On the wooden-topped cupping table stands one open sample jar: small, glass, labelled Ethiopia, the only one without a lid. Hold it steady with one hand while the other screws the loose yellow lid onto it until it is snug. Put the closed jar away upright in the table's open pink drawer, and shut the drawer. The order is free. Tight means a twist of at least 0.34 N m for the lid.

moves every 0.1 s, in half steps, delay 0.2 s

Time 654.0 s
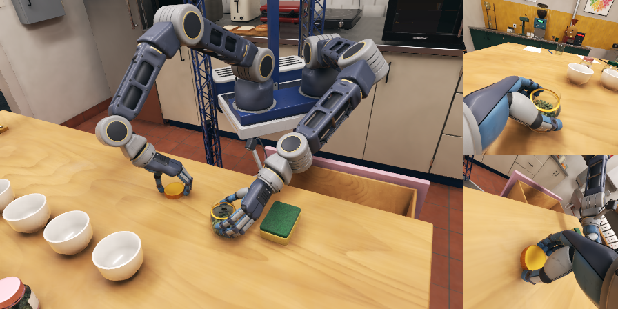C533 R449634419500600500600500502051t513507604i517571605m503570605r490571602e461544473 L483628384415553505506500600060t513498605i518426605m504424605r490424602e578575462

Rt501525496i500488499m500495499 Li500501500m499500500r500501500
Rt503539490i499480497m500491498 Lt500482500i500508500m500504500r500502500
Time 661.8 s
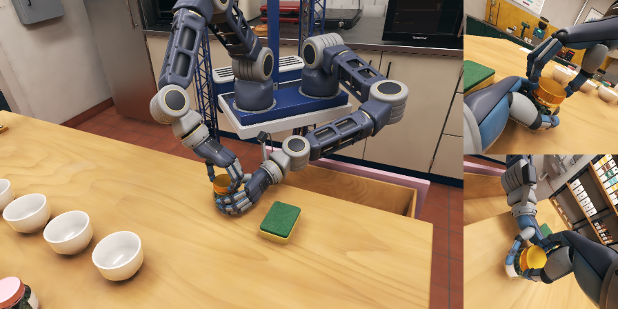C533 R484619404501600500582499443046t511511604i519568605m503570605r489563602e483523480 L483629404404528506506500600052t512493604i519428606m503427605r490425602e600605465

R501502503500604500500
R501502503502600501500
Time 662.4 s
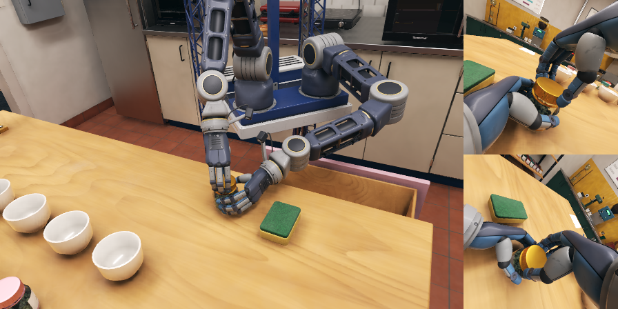C533 R485619404500600500490500401046t512511604i518569605m503570605r490563602e499515486 L483629404404528506506500600052t512493604i519429606m503427605r490425602e600605465

R503504503502538501500
R501504503502538501500e610526476
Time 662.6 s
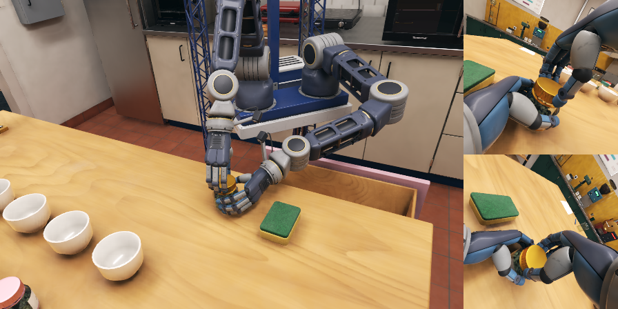C533 R485619404500600500474500404046t512511604i518569605m503570605r490563602e509515484 L483629404404528506506500600052t512493604i519429606m503427605r490425602e600605465

R501504503502540501500
R501504503502548501500
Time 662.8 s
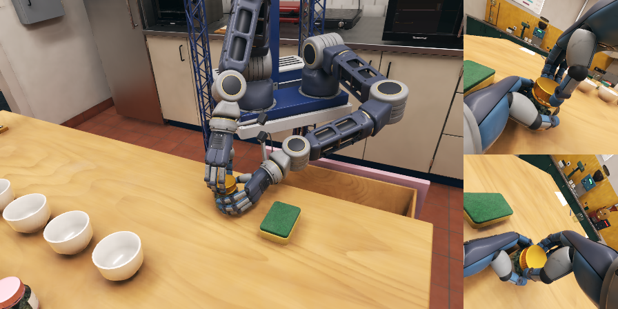C533 R485619404500600500461500408046t512511604i518569605m503570605r490563602e520518482 L483629404404528506506500600052t512493604i519429606m503427605r490425602e600605465

R501504503500552500500e642576469
R501502503500554500500e629588471
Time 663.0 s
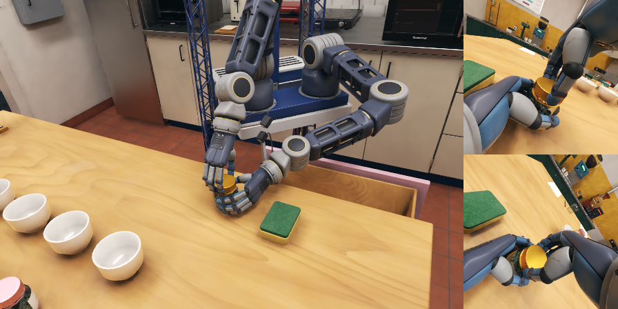C533 R485619404500600500448500415046t513511604i518569605m503569605r490563602e534523479 L483629404404528506506500600052t512493604i519429606m503427605r490425602e600605465

R499502502502562501500 Lt503463491i498523496m501514498
R501502503502572501500
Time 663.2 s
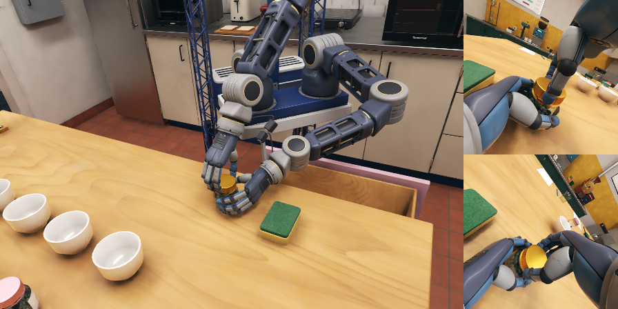C533 R485619403500600500432500427046t513511604i518569605m503569605r490563602e547531477 L483629404404528506506500600052t512493604i519429606m503427605r490425602e600605465

R502502501500580500500
R500502500500592500500
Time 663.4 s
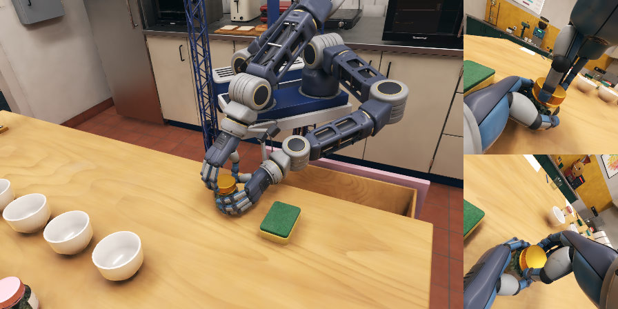C533 R484619403500600500417500444046t513511604i518569605m503569605r490563602e560546473 L483629404404528506506500600052t512493604i518428606m503427605r490425602e600605465

R499502502500602500500
R497502501500606500500
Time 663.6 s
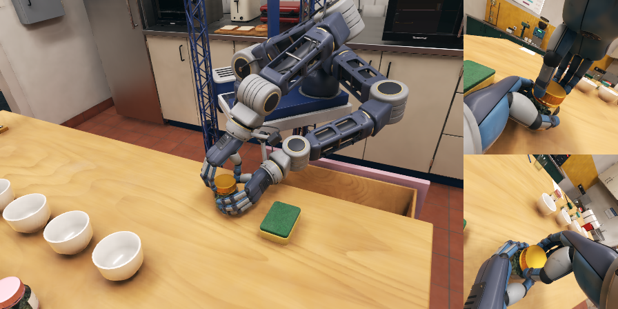C533 R484619403500600500404500471046t513511604i518569605m503569605r490563602e566560468 L483629404404528506506500600052t512493604i518428606m503427605r490425602e600605465

R497502501501604498500
R499502502501584498500e444540451
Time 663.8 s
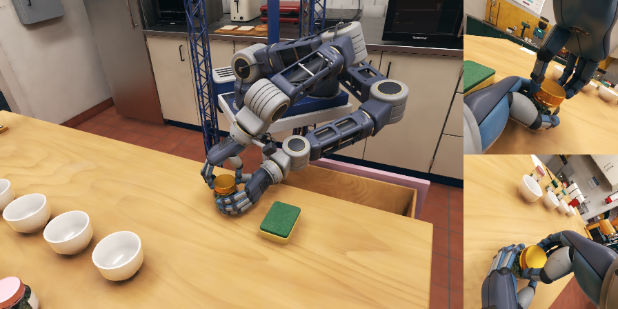C533 R484619403500600500400500509046t513511604i518569605m503569605r490563602e564570463 L483629404404528506506500600052t512493604i518428606m503427605r490425602e600605465

R499502502500560500500
R499502502500546500500
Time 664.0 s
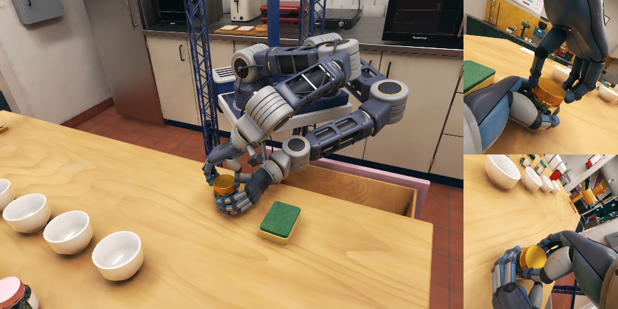C533 R484619403500600500410500544046t513510604i518568605m503569605r490563602e558574457 L483629404404528506506500600052t513493604i518428606m503427605r490425602e600605465

R499502502501542498500
R499502504499542497500t507539488m501486498r500494499
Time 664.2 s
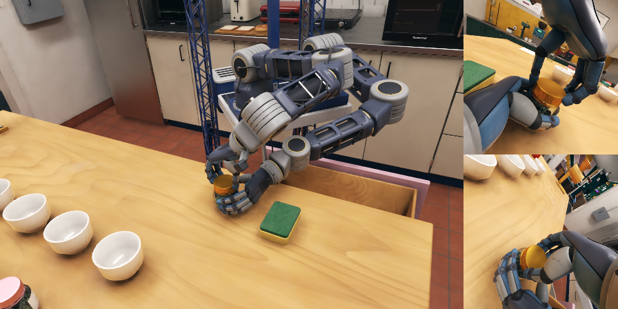C533 R484619403499600500420499560046t511510604i518568605m504570605r490563603e554576454 L483629404404528506506500600052t512493604i518428606m503427605r490425602e600605465

R499500504499544497500
R499502504499544497500t510539487
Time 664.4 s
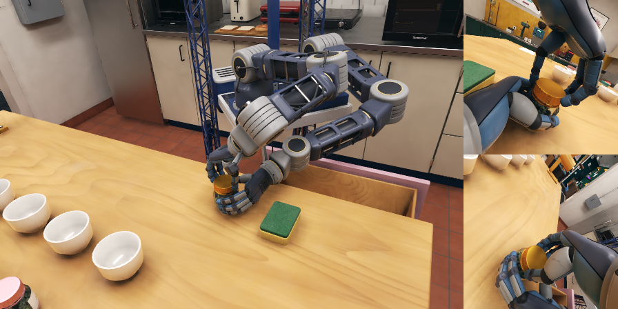C533 R484619403499600501429499571046t508510604i519568605m504570605r490564603e550576452 L483629404404528506507500600052t512493604i518429606m503427605r490425602e600605465

R501502504499542497500e459496483
R501502503501530498500t513539487 Lt505463491
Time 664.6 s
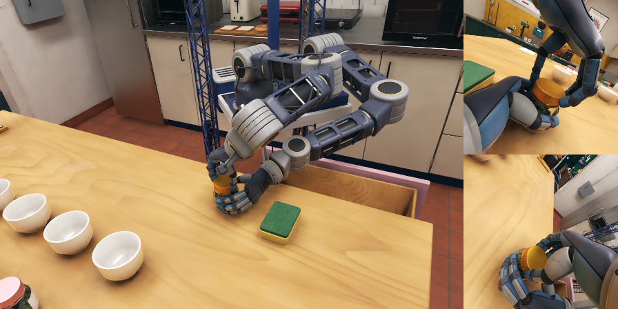C533 R484619403499600500441499580046t507510604i519567605m505570605r489564603e546577450 L483629404404528507507500600052t511492604i518429606m504427605r490425602e600605465

Re482490497
R501500503498506499500t515539487i497478495m498485497
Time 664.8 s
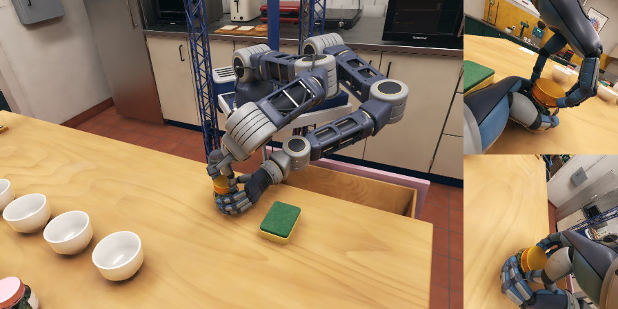C533 R483619403500600501452499587046t506510604i519567605m505570605r489564603e543576449 L483629404404528507507500600052t511492604i518429606m504427605r490425602e600605465

hold
Rt516540487 Lt504470494i499518497m500511498r500506500
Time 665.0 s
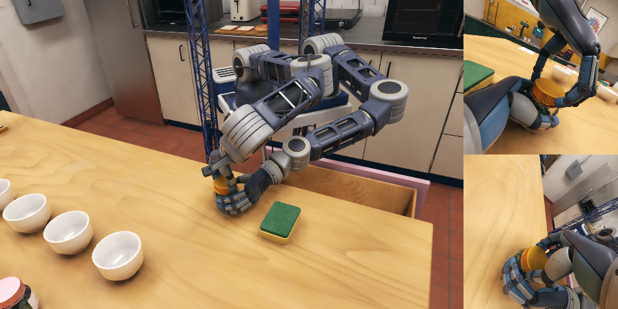C533 R484619403500600501453499588046t506510604i519567605m505570605r489564603e542575449 L483629404404528507507500600052t511492604i518429606m504427605r490425602e600604465

Lt502488500i499507500m500504500r500502500
Rt516540486r501494498 Lt500501500i500499500m500499500r500499500
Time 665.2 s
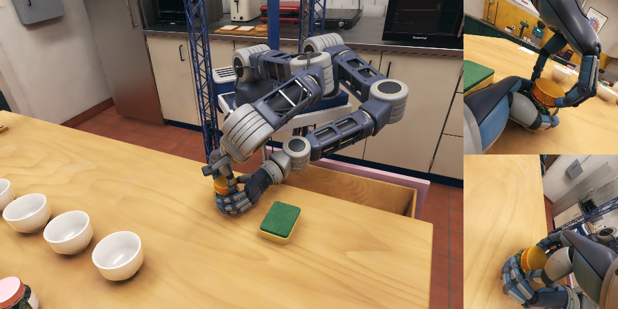C533 R484619403499600501453499588046t507510604i519567605m504570605r489564603e542575449 L483629404404528507508500600051t511492604i518429606m504427605r490425602e600604465

Lt500503500i500497500m500497500r500497500
Rm500487497r501498499 Lt500505500i500495500m500495500r500495500
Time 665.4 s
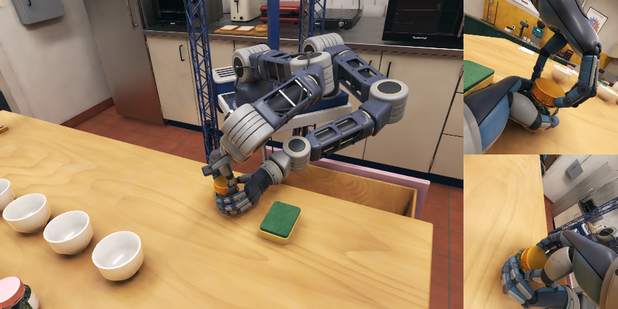C533 R484619403500600501453499588046t510510604i518567605m503569605r489563603e542575449 L482629404404528507508500600053t511493604i518429606m504427606r490424602e600605465

Lt501516499i499486499m500485499r500489500
Rt502539487m501489498r500501501 Lt501517498i499486498m500483498
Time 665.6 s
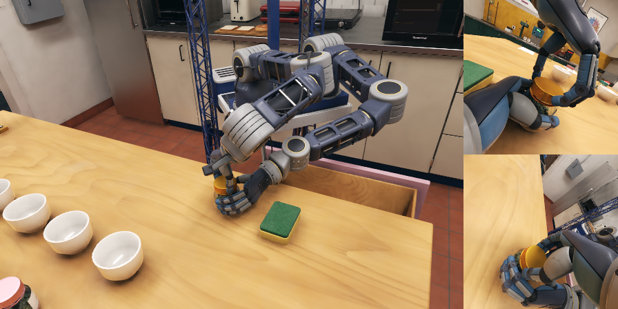C533 R484619403500600500454500589045t518510604i517568605m503568605r489560601e542575449 L482629404404528507507500600057t511494604i519425606m504424606r490422602e600605465

Rt497538488m502491498r500499500 L501498503t501512498i499488497m500489499r500493500
Lt501505499i500495499m500497500r500496500
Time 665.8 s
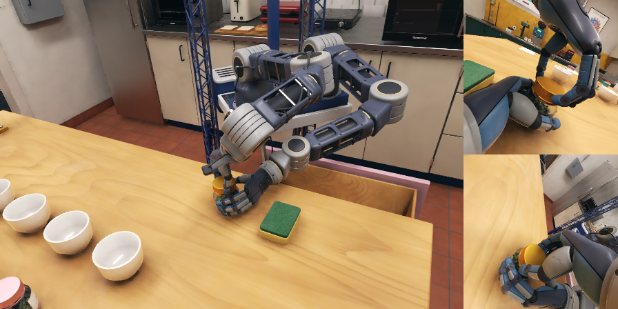C533 R484619403500600500454500589044t524511604i516568605m502566605r490560601e542575449 L483629404404528506506500600074t512503604i518417605m504416606r490415603e600605465

Rt494537488m502491498r499500500 Li500499500m500502500r500498500
Rt493537488m502490498r500501500
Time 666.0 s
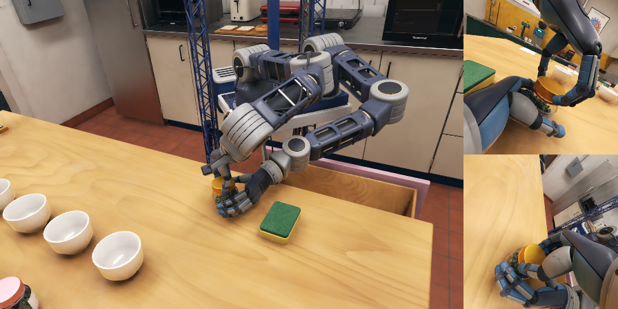C533 R484619403500600500455500589044t524511604i516569605m502567605r490560602e542575449 L483629404404528506506500600081t512510603i518410603m504408605r490411602e600605465

Lm500501500
Rt494537488r500499500
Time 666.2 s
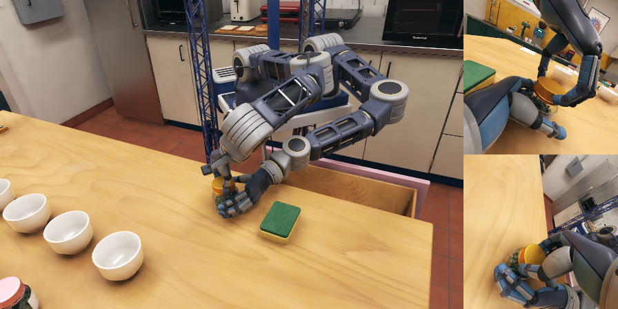C533 R484619403500600500455500589044t522511604i516569605m502567605r489560602e542575449 L483629404404528506506500600081t513511603i518409604m504410605r490410602e600605465

Rm502488498r500497500 Lt500499500i500501500
hold
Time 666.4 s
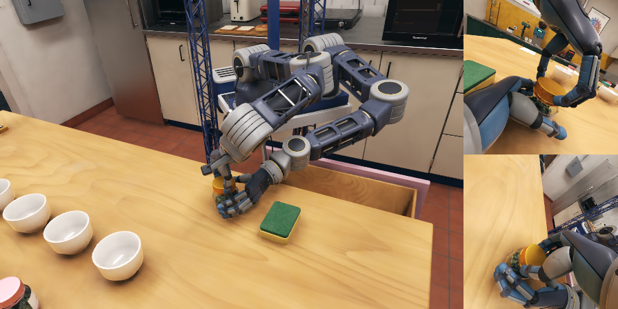C533 R484619403500600500455500589045t519511604i516569605m502568605r489562602e542575449 L483629404404528506506500600081t513511603i518410604m504410605r490410602e600605465

hold
Rt498538488
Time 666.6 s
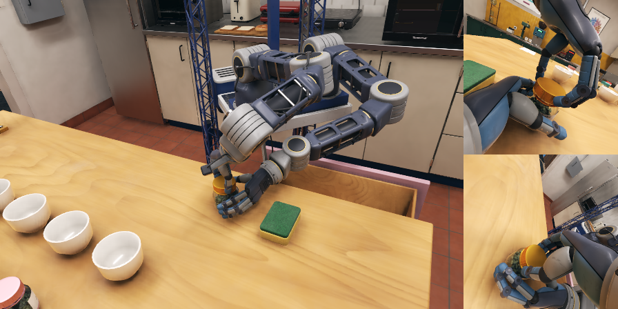C533 R484619403500600500455500589045t516511604i516569605m503569605r489562602e542575449 L483629404404528506506500600081t513511603i518411604m504410605r490410602e600605465

hold
hold
